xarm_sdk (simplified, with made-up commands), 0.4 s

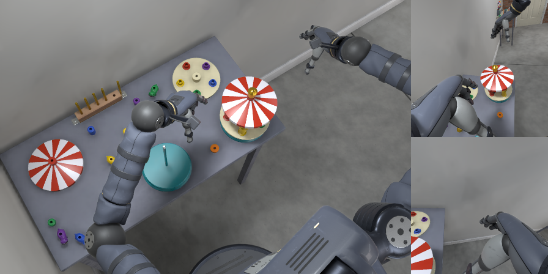R 593 -421 1077, 13 27 -96, 90 -44 0, 96, tips 15 -12 123, 21 106 124, 4 106 125, -13 107 122, -28 104 102. L 530 -28 1109, -27 -25 -93, -68 73 0, 72, tips 15 12 123, 15 -105 124, 6 -44 74, -10 -40 67, -21 -39 59. Base. Camera 124 202 2216, 30 -19 -94, -45 -89 4
right.set_servo_cartesian([593.2, -420.9, 1076.7, -180.0, -17.2, 64.1])
right.set_gripper_position(850)
right.move_thumb(15.0, -12.1, 123.1)
right.move_index(21.1, 105.7, 124.2)
right.move_middle(3.9, 106.3, 125.3)
right.move_ring(-12.5, 106.7, 121.6)
right.move_little(-28.2, 104.4, 102.2)
left.set_servo_cartesian([529.8, -28.0, 1108.7, 180.0, -21.3, -136.8])
left.set_gripper_position(637)
left.move_thumb(15.1, 12.3, 123.0)
left.move_index(15.2, -105.4, 123.7)
left.move_middle(6.1, -43.8, 74.3)
left.move_ring(-9.9, -39.8, 66.6)
left.move_little(-21.5, -39.1, 59.5)
base.move(0.0, 0.0, 0.0)

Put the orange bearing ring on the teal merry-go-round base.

right.set_servo_cartesian([593.1, -420.8, 1076.8, -180.0, -17.2, 64.1])
right.move_thumb(14.9, -12.0, 123.1)
right.move_ring(-12.6, 106.7, 121.6)
left.set_servo_cartesian([528.8, -38.3, 1071.0, 179.9, -21.4, -134.2])
left.set_gripper_position(419)
left.move_thumb(15.2, -3.8, 123.5)
left.move_index(15.2, -82.6, 113.2)
left.move_middle(6.0, -43.1, 74.6)
left.move_ring(-10.0, -39.8, 66.3)
left.move_little(-21.4, -39.4, 59.4)
